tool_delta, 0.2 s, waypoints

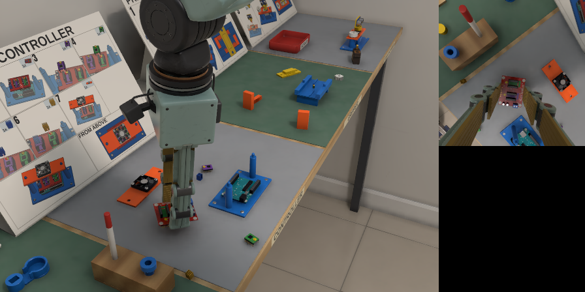R -81 530 651, -9 99 7, -28 -9 96, 52. Camera 587, -1 54 84, 100 1 0

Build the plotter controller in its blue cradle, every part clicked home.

R482508468490509533490
